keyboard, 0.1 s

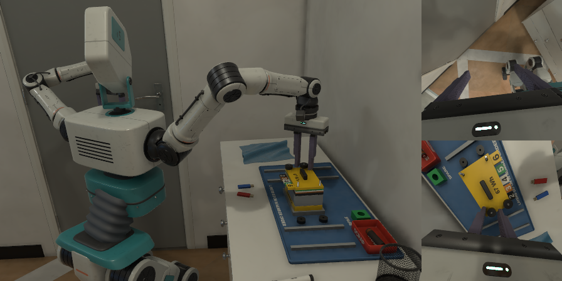R 282 496 1003, 0 100 0, -81 0 59, 34. L -487 453 1522, 0 100 0, 86 0 -52, 128. Base. Camera 610, -2 37 93, 100 6 0

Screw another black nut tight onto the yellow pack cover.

R> q6
